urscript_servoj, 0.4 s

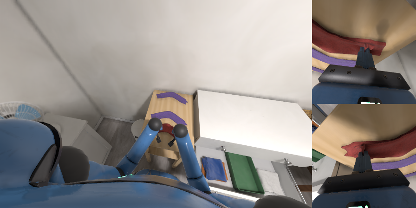R joints -29 -4 119 -16 -102 46, 427 -94 325, 32 -13 -94, 38 92 0, 3. L joints -27 -3 118 -13 -100 39, 440 93 324, 33 9 -94, -29 96 -1, 3. Torso joints 697. Base. Head 11 52. Camera 105 15 1054, 61 12 -78, 20 -98 0
servoj([-0.5004, -0.0722, 2.0803, -0.2763, -1.7753, 0.8040]) # right
rq_move(247) # right
servoj([-0.4630, -0.0558, 2.0605, -0.2339, -1.7390, 0.6830]) # left
rq_move(247) # left
set_torso([0.697])
set_base([0.000, 0.000, 0.0000])
set_head([0.2000, 0.9004])

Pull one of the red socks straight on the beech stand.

servoj([-0.4821, -0.0937, 2.1056, -0.2720, -1.7747, 0.7865]) # right
rq_move(176) # right
servoj([-0.4450, -0.0727, 2.0812, -0.2360, -1.7431, 0.6685]) # left
rq_move(168) # left
